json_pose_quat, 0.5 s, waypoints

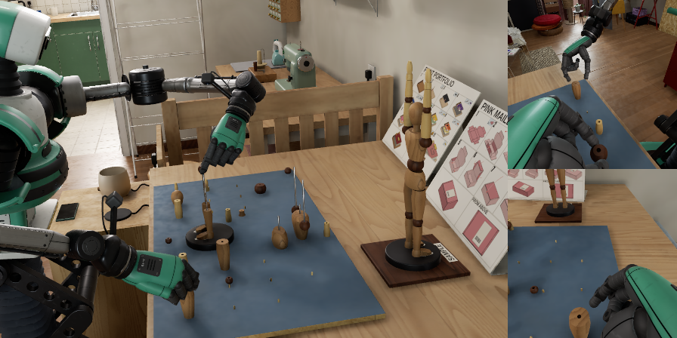R 354 -319 94, 19 54 -82, 94 -34 0, 27, tips 15 18 124, 15 76 125, 6 43 74, -10 40 66, -21 39 59. L 443 -16 212, -53 9 -84, 18 98 0, 8, tips 16 -31 124, 16 -62 125, 7 -45 63, -10 -43 56, -22 -42 51. Base. Camera 385 -1270 679, 13 92 -36, 98 -16 -7
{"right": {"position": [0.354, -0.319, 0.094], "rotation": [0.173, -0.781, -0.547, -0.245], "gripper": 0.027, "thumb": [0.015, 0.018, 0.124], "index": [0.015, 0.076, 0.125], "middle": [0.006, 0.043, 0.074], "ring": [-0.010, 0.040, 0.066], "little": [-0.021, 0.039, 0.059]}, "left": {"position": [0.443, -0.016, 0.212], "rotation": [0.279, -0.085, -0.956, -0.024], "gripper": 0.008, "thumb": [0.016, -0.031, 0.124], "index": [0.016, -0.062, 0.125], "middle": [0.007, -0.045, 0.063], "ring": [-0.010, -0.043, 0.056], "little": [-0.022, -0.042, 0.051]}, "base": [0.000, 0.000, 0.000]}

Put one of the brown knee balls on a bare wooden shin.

{"right": {"position": [0.353, -0.319, 0.094], "middle": [0.006, 0.043, 0.075]}, "left": {"position": [0.443, -0.016, 0.157], "rotation": [0.286, -0.080, -0.955, -0.020], "gripper": 0.000, "thumb": [0.016, -0.035, 0.123], "index": [0.016, -0.059, 0.124], "middle": [0.006, -0.044, 0.065], "ring": [-0.010, -0.043, 0.058], "little": [-0.021, -0.041, 0.053]}}
